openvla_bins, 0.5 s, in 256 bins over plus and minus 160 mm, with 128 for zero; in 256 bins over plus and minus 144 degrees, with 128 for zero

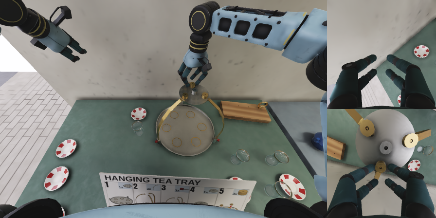R 115 -120 516, 0 61 79, -96 22 -17, 26, tips 18 -21 130, 19 21 130, -19 15 128, -19 -15 128. L -326 -218 453, 0 -4 100, 71 71 3, 21, tips 19 18 131, 19 -18 131, -19 -18 131, -19 18 131. Base. Head 0 52. Camera 634, 0 -61 -79

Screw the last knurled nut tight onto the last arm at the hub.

128 128 128 128 128 128 68 128 127 129 128 129 129 128 132 130 128 124 130 128 128 128 128 128 128 47 128 128 128 128 128 128 128 128 128 128 128 128 128 128 128 128 128
